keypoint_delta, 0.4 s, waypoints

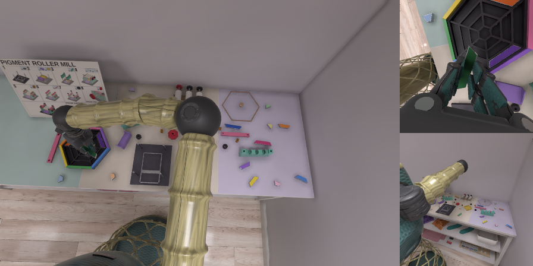R -444 879 245, -12 97 -21, 49 24 84, 18. Base. Camera 1000, 5 93 35, 100 -5 0

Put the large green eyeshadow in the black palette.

R437525483524499493500496483 B500500500
